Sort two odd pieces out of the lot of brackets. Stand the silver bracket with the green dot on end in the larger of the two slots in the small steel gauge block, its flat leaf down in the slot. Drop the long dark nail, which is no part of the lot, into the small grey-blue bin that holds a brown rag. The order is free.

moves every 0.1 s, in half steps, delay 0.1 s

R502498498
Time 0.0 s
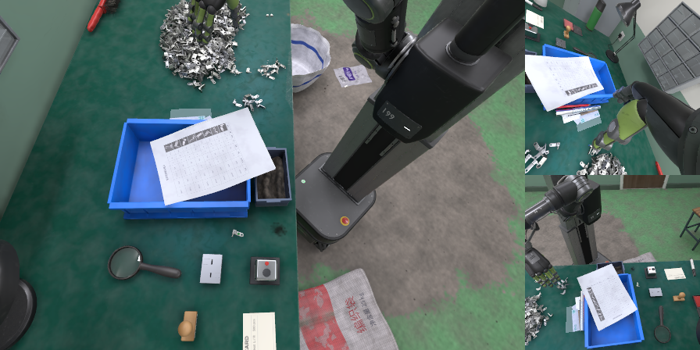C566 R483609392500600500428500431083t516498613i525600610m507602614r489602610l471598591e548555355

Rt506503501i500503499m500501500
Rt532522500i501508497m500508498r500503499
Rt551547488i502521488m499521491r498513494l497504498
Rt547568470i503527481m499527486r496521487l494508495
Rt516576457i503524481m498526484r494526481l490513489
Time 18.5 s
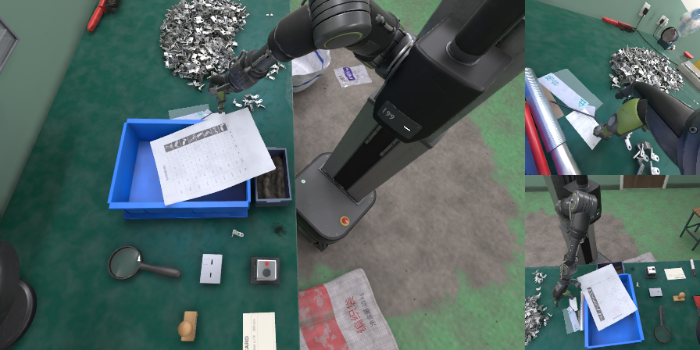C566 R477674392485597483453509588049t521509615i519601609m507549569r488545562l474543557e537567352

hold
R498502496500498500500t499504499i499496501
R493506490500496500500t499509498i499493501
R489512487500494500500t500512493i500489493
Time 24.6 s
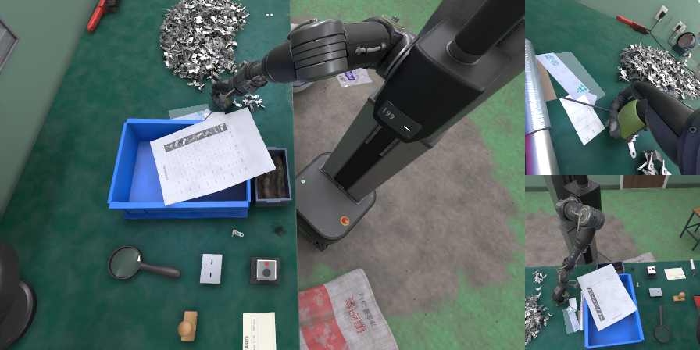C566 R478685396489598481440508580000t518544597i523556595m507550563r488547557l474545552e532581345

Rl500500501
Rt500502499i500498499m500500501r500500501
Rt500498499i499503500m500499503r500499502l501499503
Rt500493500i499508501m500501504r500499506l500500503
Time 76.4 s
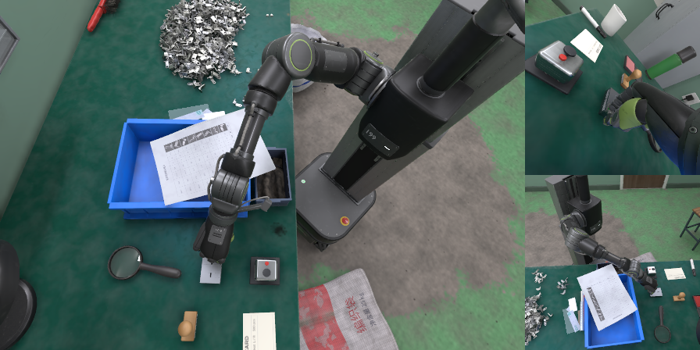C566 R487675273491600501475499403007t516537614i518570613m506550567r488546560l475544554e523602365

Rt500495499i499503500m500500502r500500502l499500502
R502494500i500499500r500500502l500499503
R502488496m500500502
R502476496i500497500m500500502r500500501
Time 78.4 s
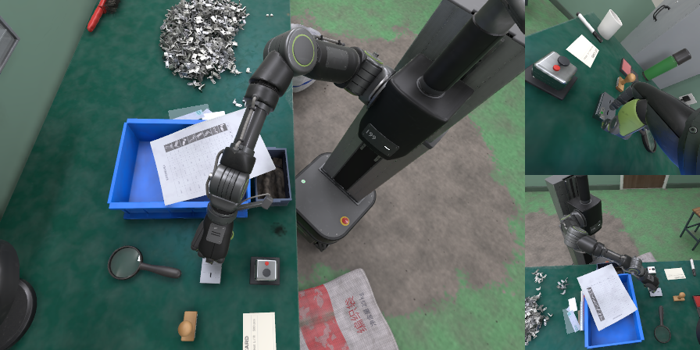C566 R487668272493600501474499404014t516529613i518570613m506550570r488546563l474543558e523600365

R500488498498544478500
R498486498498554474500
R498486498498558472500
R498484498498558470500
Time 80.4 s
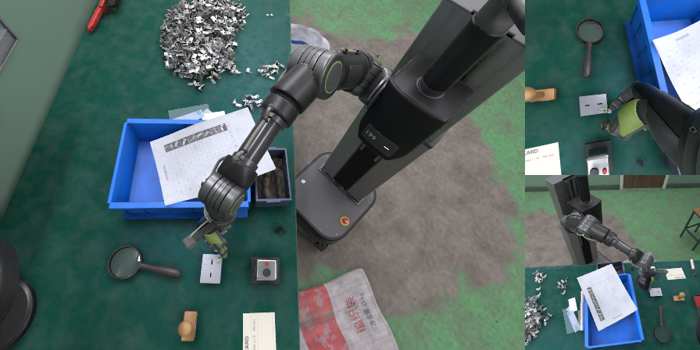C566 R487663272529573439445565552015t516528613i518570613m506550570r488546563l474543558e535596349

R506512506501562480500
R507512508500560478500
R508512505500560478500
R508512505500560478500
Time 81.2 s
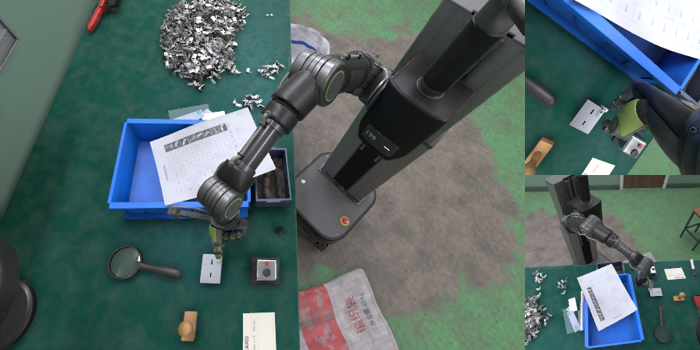C566 R488668274493566426519574564015t516528613i518570613m506550570r488546563l474543558e536597347

R504512504482502503500
hold
hold
hold
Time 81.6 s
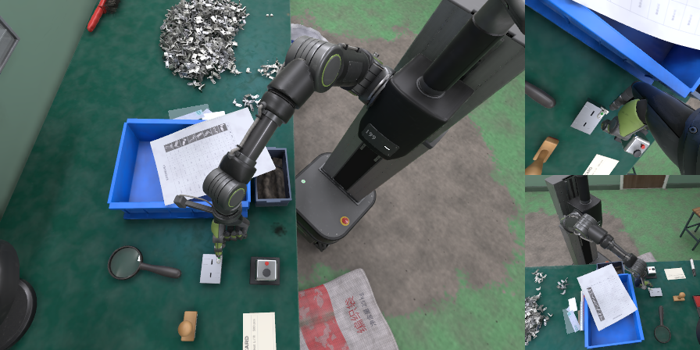C566 R488671275490559420520580556015t516528613i518570613m506550570r488546563l474543558e534594352

hold
R502502502t500502500i500501500
R502508502
R502512500
R502514500
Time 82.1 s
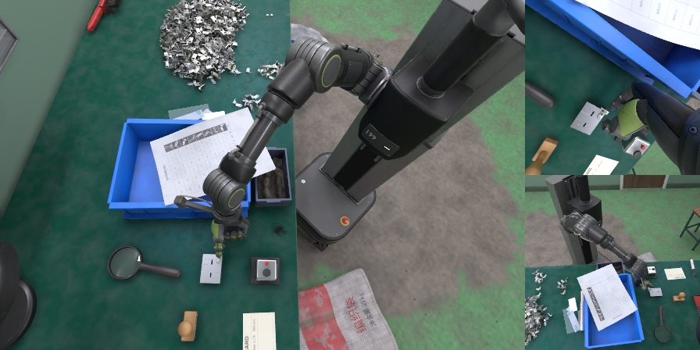C566 R488671275490559420519580556014t516529613i518569613m506550570r488546563l474543558e534594352

R502514496
R502512494
R501508492
R502504494
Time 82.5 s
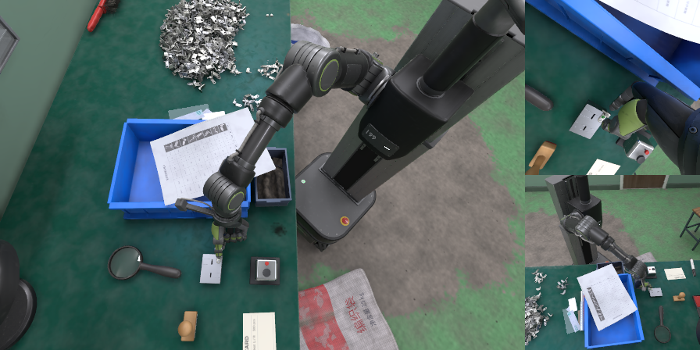C566 R488675274490559420519580556013t516530613i519569613m506550570r488546563l474543558e533596351

R502500496
hold
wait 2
Rt500503500i501494499
hold
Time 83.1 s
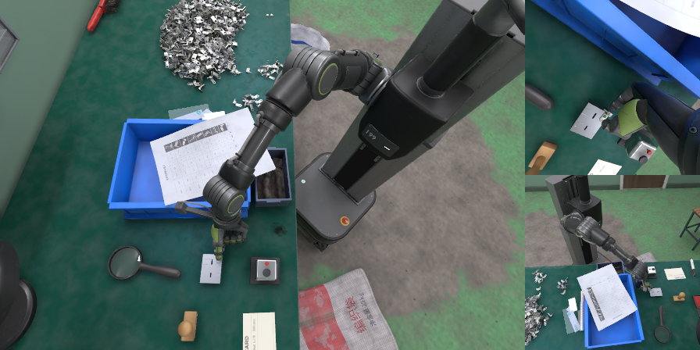C566 R488675273490559420519580556013t516530613i519569613m506550570r488546563l474543558e533597350

Rt500503500i501494499
Rt500503501i501494499
Rt500503500i500496499
Rt500504500
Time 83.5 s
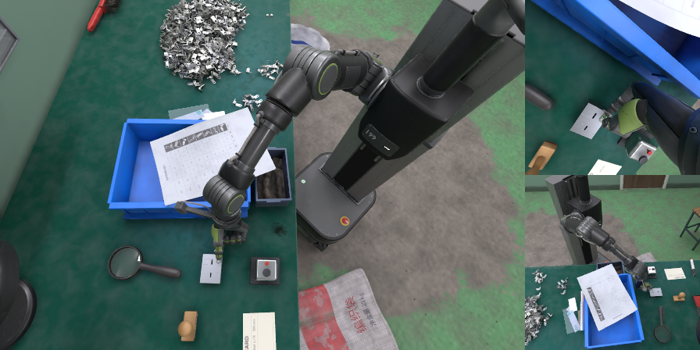C566 R488675273490559420519580556005t516533613i520559611m506550570r488546563l474543558e533597350

Rt500506500
Rt500502500
Rt501505499i501495499m500500499r500500499l500501499
Rt501504498i501494498m500500497r500500498l500500498
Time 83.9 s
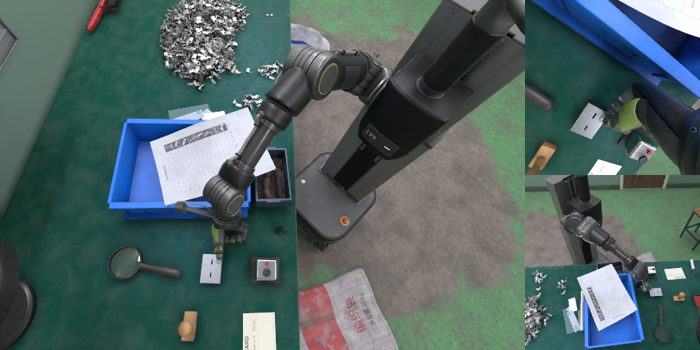C566 R488675273490559420519580556001t516536614i520557611m506550570r488546563l474543558e533597350

Rt501506498i501493498
Rt501508497m500500497r500500498l500500498
Rt501509498m500500497r500500498l500500498
Rr500500498
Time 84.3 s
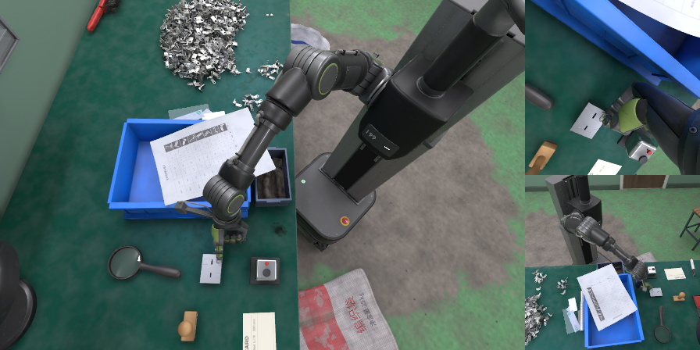C566 R488675273490559420519580556001t516535614i521554610m506550568r488546561l474544556e533597350

Rt502508498m500500498r500500498l500500498
hold
R502494500
R502488500502500502500m500500499r500501499l500501499
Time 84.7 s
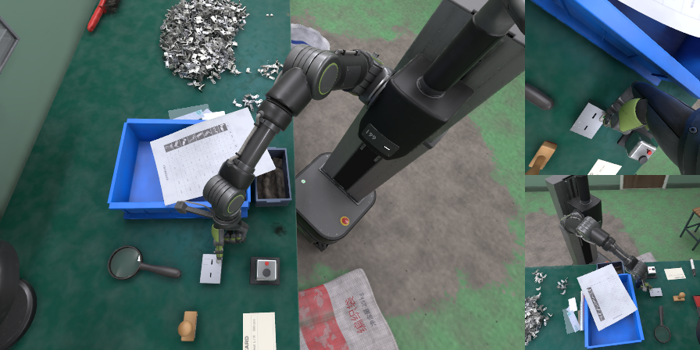C566 R488675273490559420519580556000t516536614i520555610m506550565r488546559l474544554e533597350

R502480500509494507500
R502474498515484513500
R504474494524474520500t502506498i500497499
R501476492530468528500m500500501l500500501
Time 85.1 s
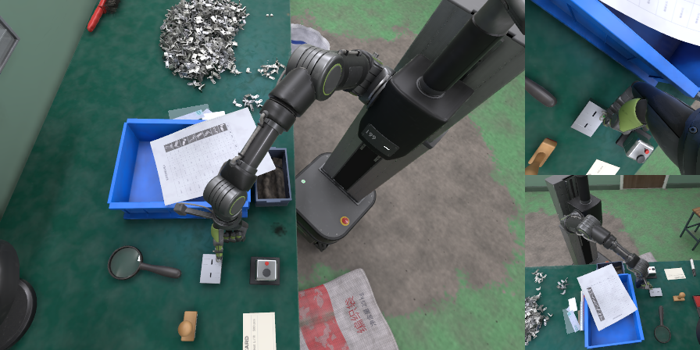C566 R488672273491563422513578561000t516536614i520555610m506550564r488547558l474545553e535596349

R503480490532464530500
R503482490534462530500
R503484492534464530500
R503484490532464532500
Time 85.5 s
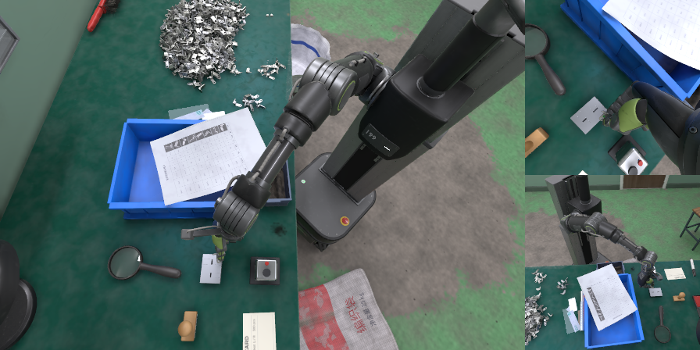C566 R488668272495577437482562577000t516536613i520555610m506550565r488547558l474545554e541598341

R503486490532464532500
R503486492532464532500t502508498
R503488492534464530500i501496499e526514478
R503488492534464530500e519512485
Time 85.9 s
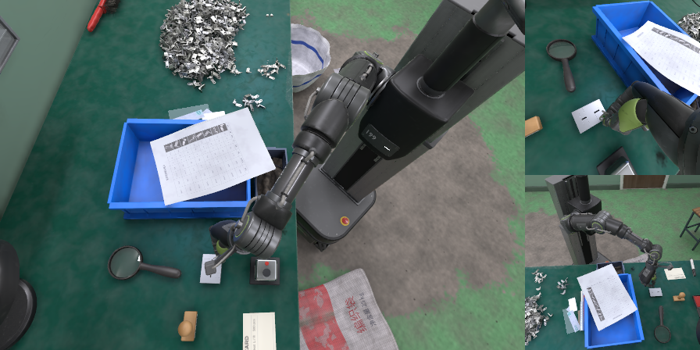C566 R488666270491589455450535579000t516536613i520555610m506550565r488547558l474545554e548600334

R503492492532464532500m500500499l500500499e515506489
R505492492532464532500t501508498e515502491
R507494491532462530500e513500491
R505498492534462530500e512502493
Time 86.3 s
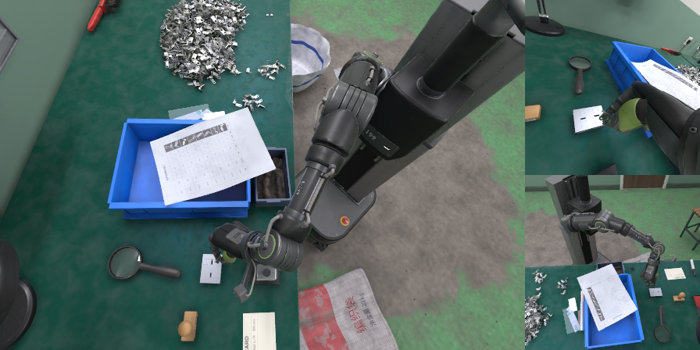C566 R488665269482594472429507570000t517536613i521555611m506550565r488547558l474545553e551602332

R504500494532464532500e510500495
R506504494532464532500e508500495
R506504494532464530500e506500498
R506504494532464530500e502502498
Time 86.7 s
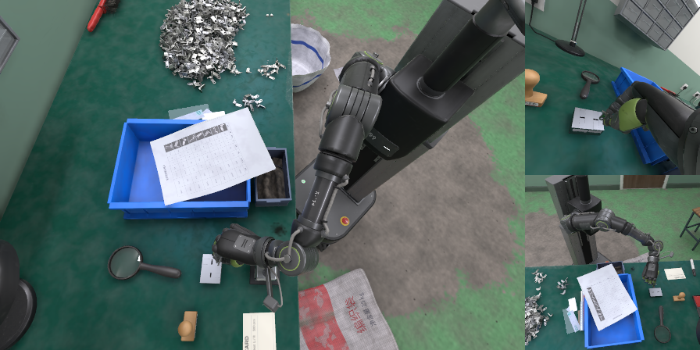C566 R488665268465593490414472543000t516537614i521555611m506550564r488547558l474545553e554602330

R504504496526472524500e498502500
R504502496517480517500e494502500
R502500500509490509500t502507498
Rt502506498i500497499m500500501l500500501
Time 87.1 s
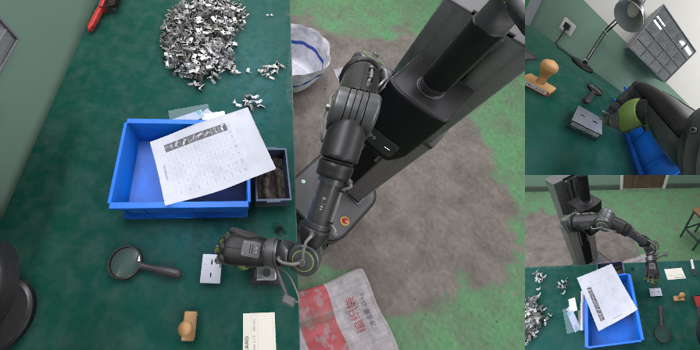C566 R488666267451587499414452517000t516537614i521555611m506550564r488547558l474545553e553602330

hold
R502498500
hold
hold
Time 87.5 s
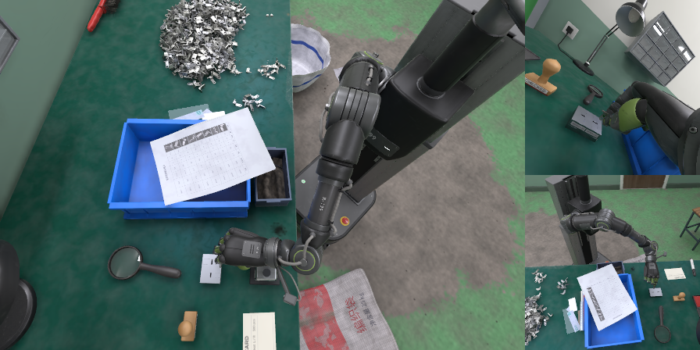C566 R488666267450586499415450516000t517536613i520555611m506550565r488547558l474545554e553602330

R500500502500500498500
R496504502500500496500
R494506500500500494500e480508505
R492506501499502492500e476510506
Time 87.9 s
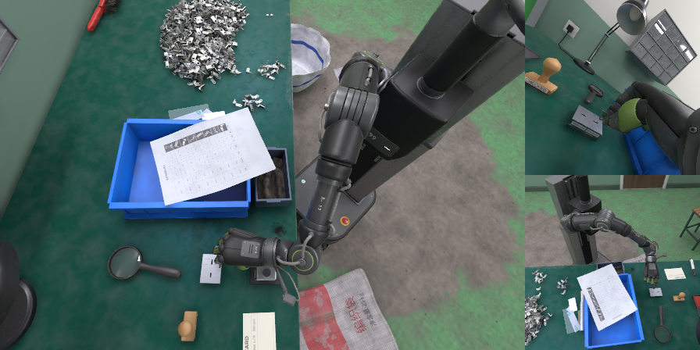C566 R488666267451587499414452516000t517536613i520555611m506550565r488547558l474545554e553602331

R490506503501502492500e480510505
R492506503500502494500e486508503
R494508500500502494500
R492506501500502494500
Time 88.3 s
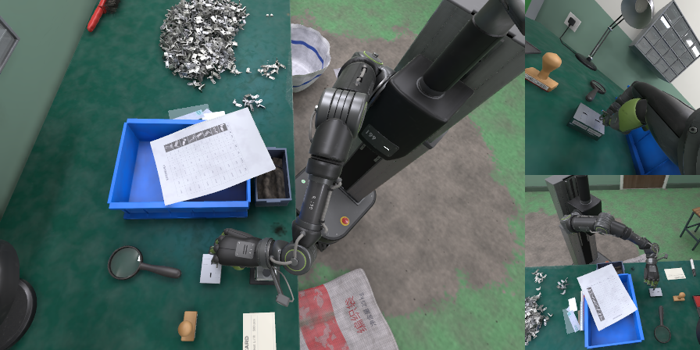C566 R486668267456590500412457517000t517536613i520555611m506550565r488547558l474545554e549605332

R492506501499500492500
R494506500500500494500
R498504502
R502502502
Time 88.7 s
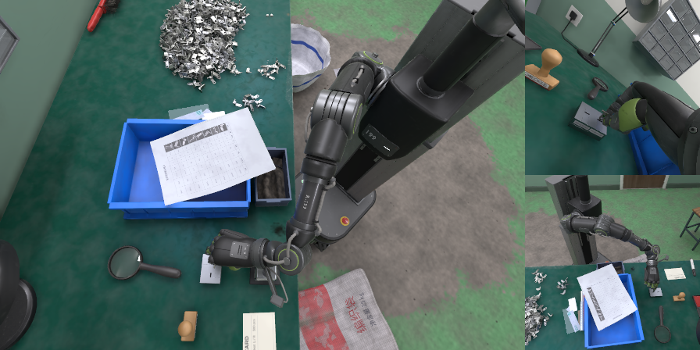C566 R484670267460592500410461517000t517536613i520555611m506550565r488547558l474545554e547606332

R502500502500500500500
R502500500
R502502500
hold
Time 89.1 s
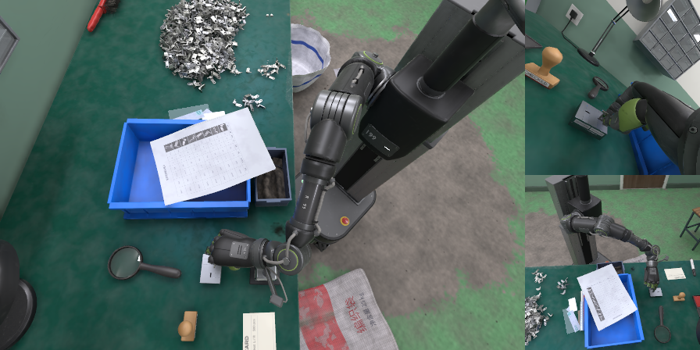C566 R484671267460592500410461517000t517536613i520555611m506550565r488547558l474545554e547607332

R502502502
hold
R502498500
hold
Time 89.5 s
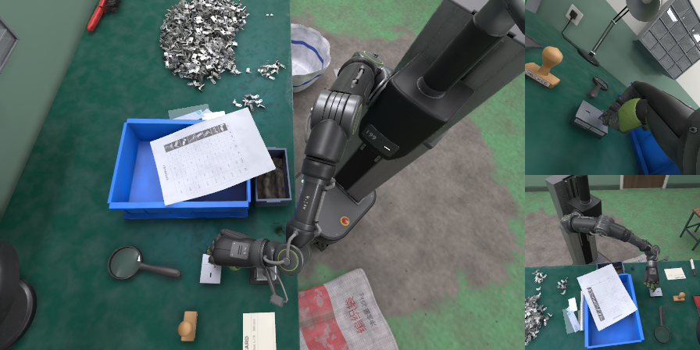C566 R484671267460592500410461517000t517537613i520555611m506550565r488547558l474545554e547607332

hold
hold
hold
hold
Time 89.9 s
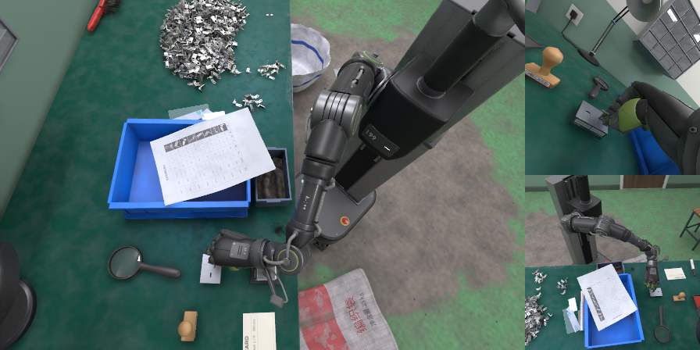C566 R484671267460592500410461517000t517537613i520555611m506550565r488547558l474545554e547607332

hold
R500500502
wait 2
R498500500
hold
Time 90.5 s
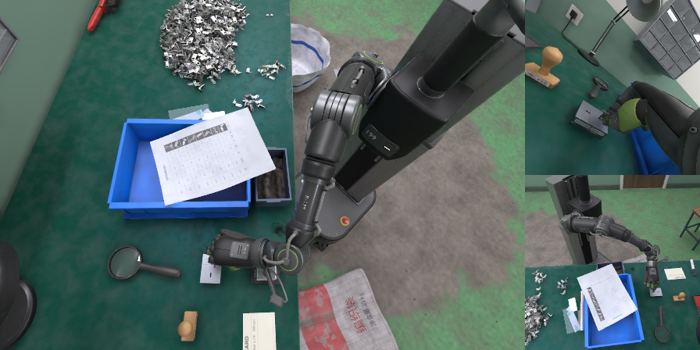C566 R484671267460592500410461517000t517537613i520555611m506550565r488547558l474545554e547607332

hold
R500500502
R498500502
hold
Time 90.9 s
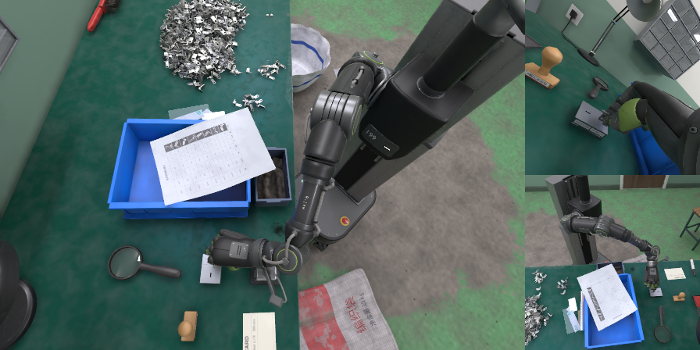C566 R484671267460592500410461517000t517537613i520555611m506550565r488547558l474545554e547607332

R498500500t501507498r500500501
Ri501496499
R498502500t501508498r499500500
Rr500500499
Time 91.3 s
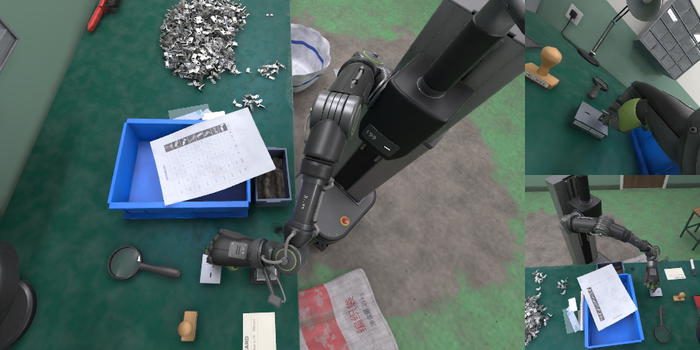C566 R483671267460592500410461517000t516537613i520555611m506550565r488547559l474545554e547607332

R500504500m500500499l500500499
R502506500
R504508500
R504510500
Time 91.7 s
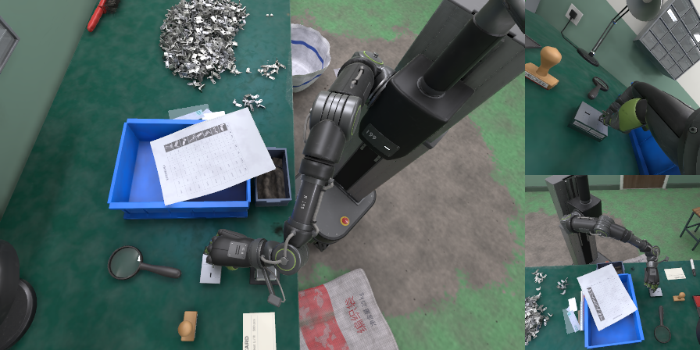C566 R483671267460592500410461518000t516537613i521555611m506550564r488547558l474545553e547607332

R504510500
R500500500500500500500
hold
hold
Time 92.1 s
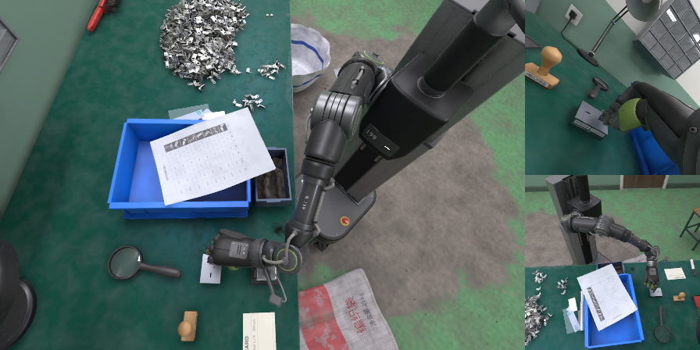C566 R484671267460592500410460518000t516537613i521555611m506550564r488547558l474545553e547607332

hold
hold
hold
hold
R502500500502500498500
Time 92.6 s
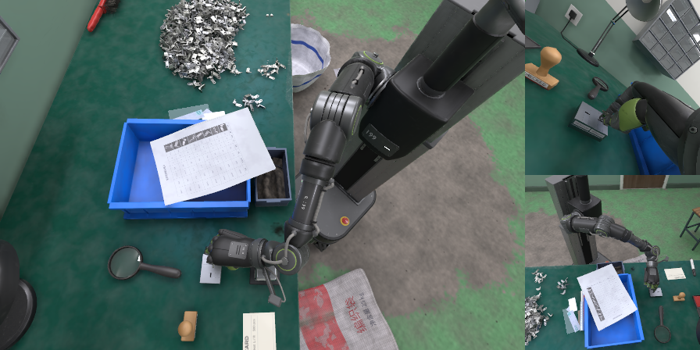C566 R483671267460592500410460518000t516537613i521555611m506550564r488547558l474545553e547607332

hold
R504500500
hold
R504500500
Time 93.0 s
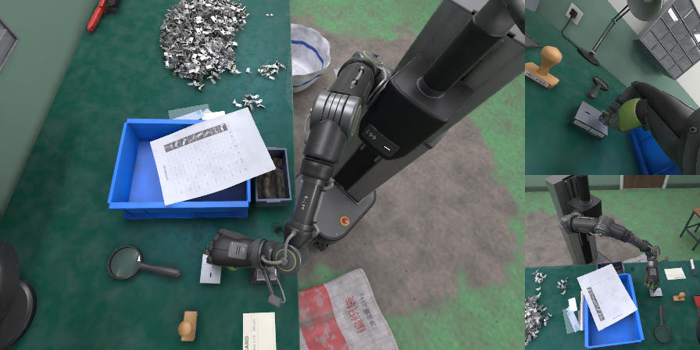C566 R484671267461592501410461518000t516537613i521555611m506550564r488547558l474545553e547607332

R504500500
hold
hold
R502502500
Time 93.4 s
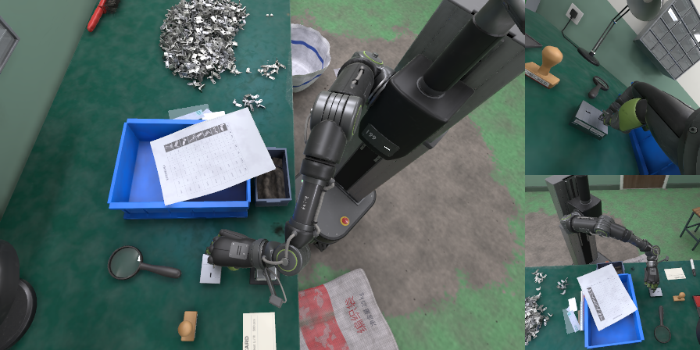C566 R484671267461592501410461518000t516537613i521555611m506550564r488547558l474545553e547607332

Rt502505499
Ri500496499m500500501l500500501
R502502500t502506498
Rt502507498i500496499
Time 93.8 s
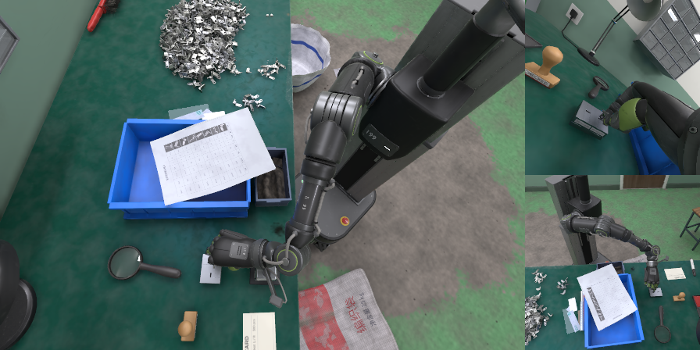C566 R484671267461592501410461518000t516537614i521555611m506550564r488547558l474545553e547607332

hold
R502502502m500500499l500500499
R502504502
hold
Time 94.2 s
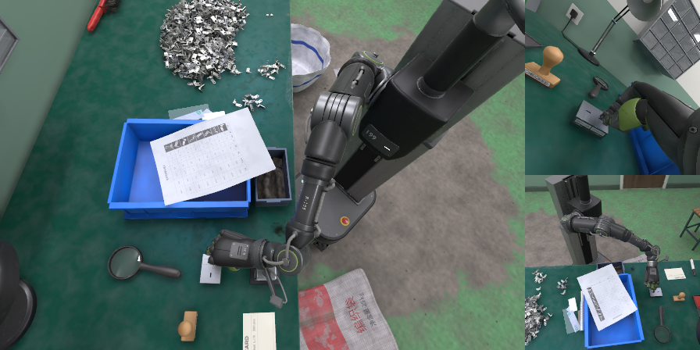C566 R484671267461592501410461518000t517537614i520555611m506550565r488547558l474545554e547607332

R500506500500500500500
R500508500
R500500500
hold
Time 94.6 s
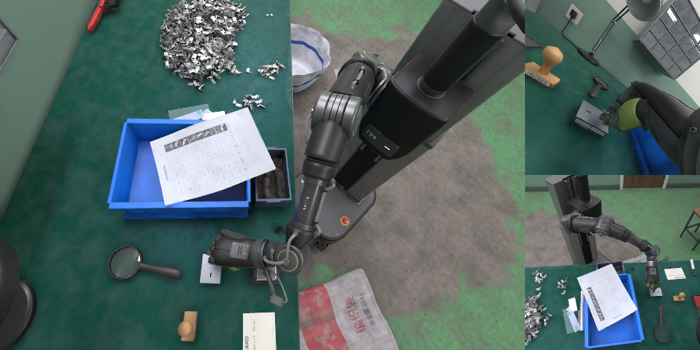C566 R484671267460592501410461518000t517537614i520555611m506550564r488547558l474545553e547607332

R500500500
hold
hold
hold
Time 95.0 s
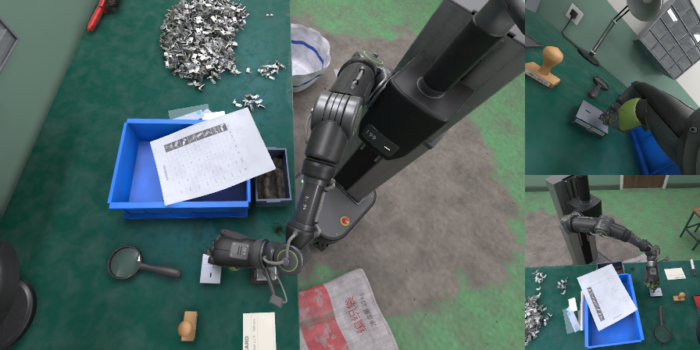C566 R484671267461592501410461518000t517537614i520556611m506550564r488547558l474545553e547607332

hold
R502498500
R502496500
Rt501506498
R502494502t501505498i501496499m500500501l500500501
Rr500500501
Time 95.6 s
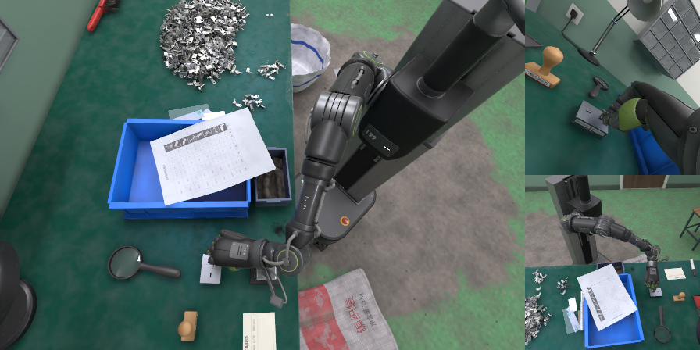C566 R484671267461592501410461518000t517537614i520556611m506550564r488547558l474545553e547607332

hold
hold
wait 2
R500496500
hold
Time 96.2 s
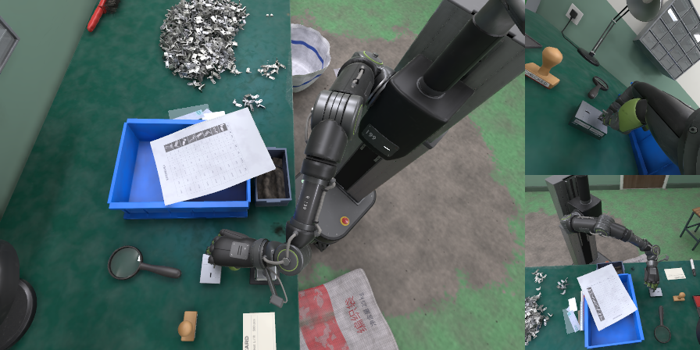C566 R484670267461592501410461518000t517537613i521555611m506550565r488547559l474545554e547606332

hold
hold
R502498502504498500500
R500496502512496497500
R500496502512496495500
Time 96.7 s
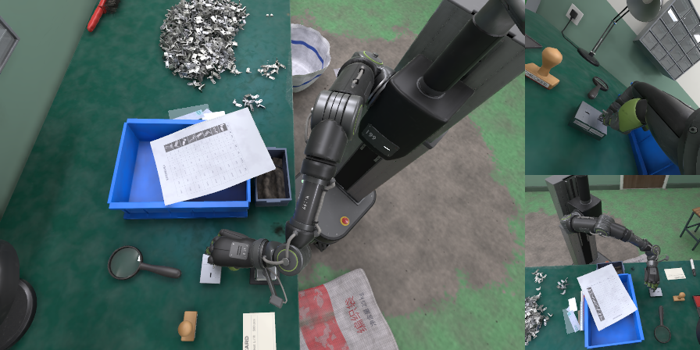C566 R484670267461592502409461517000t517537613i521555611m506550565r488547559l474545554e547607332

hold
R502500502502500500500
R502500502
R502502502
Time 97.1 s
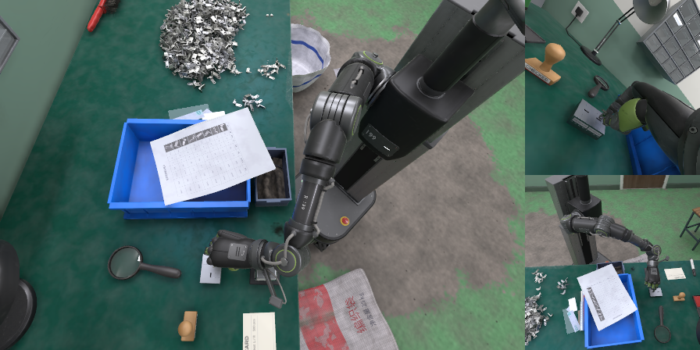C566 R484670267463593506408462513000t517537613i521555611m506550565r488547559l474545554e547607332

hold
R502500500
R502500500
hold
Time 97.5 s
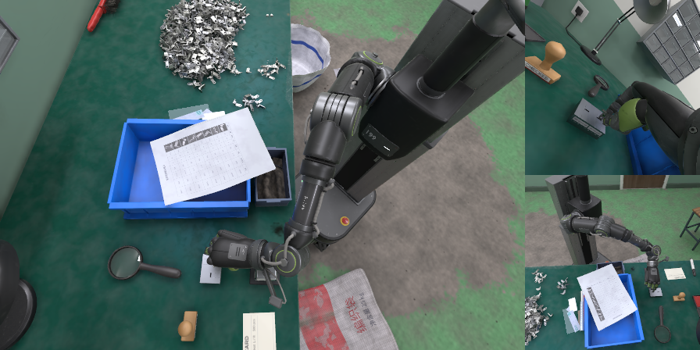C566 R484671267463592506408462513000t517537613i521555611m506550565r488547559l474545554e547608332

R502500500
R502502500
hold
R502498500
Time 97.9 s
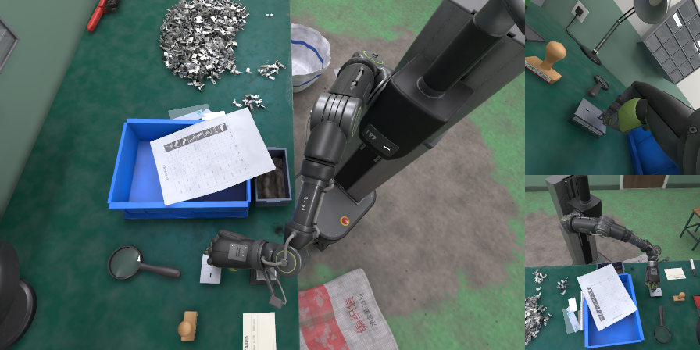C566 R484671267462592506408462513000t517537613i521555611m506550565r488547559l474545554e547608331

hold
hold
hold
hold
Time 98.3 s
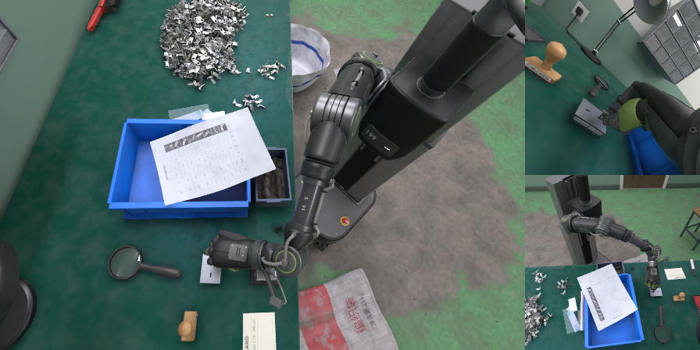C566 R484671267462592506408462513000t517537613i521555611m506550565r488547559l474545554e547608331

R500498502
hold
R502496502
hold
R504496500
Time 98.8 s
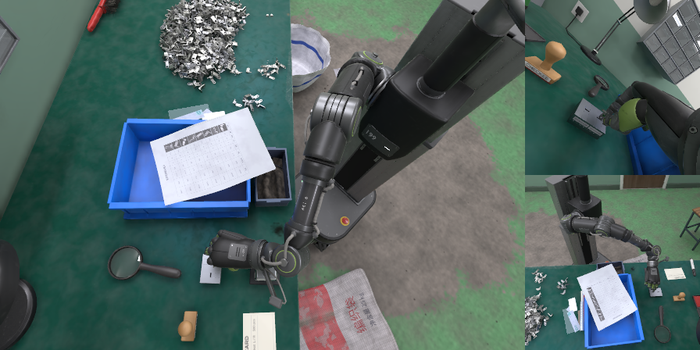C566 R484671267463592506408462513000t517537613i521555611m506550565r488547559l474545554e547608331

hold
hold
R502500502
R502502502
hold
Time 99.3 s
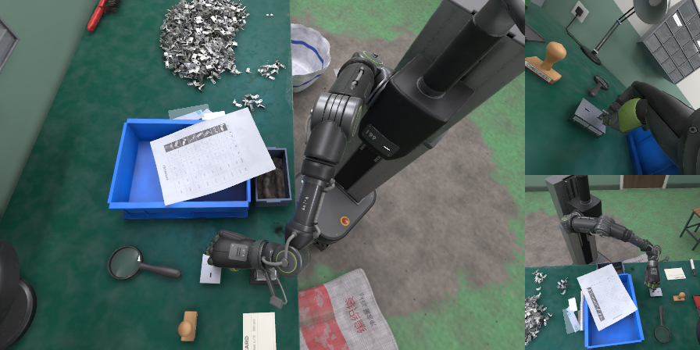C566 R484671267463593506408462513000t517537613i521555611m506550565r488547559l474545554e547607331

R502502500
hold
R502502502
R502502502
